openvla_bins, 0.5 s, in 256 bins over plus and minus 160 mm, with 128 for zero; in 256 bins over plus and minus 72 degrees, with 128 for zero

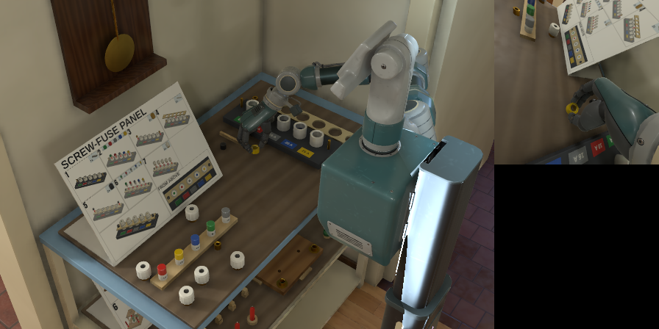R 23 -54 1916, 1 75 67, -95 21 -23, 18, tips 15 30 124, 23 64 125, 6 62 125, -10 41 58, -21 41 52. Base. Camera 1309, 0 -74 -67

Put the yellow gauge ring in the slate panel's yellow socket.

156 112 123 128 154 152 7 128 128 128 128 128 128 128 128 128 127 129 127 128 129 127 128 128 128
